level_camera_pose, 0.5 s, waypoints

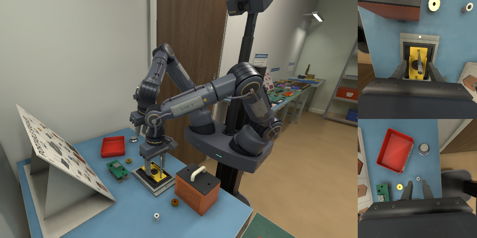R -158 380 694, -23 95 22, 70 0 71, 25. L -68 445 527, 0 100 0, -71 0 -71, 58. Base. Camera 499, 2 40 92, 100 -6 0
R460595423477595522570500571025 L483611382500600500429500429058 B500500500

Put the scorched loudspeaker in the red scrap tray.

R458584419493600507570500571025 L483615382500600500429500429042
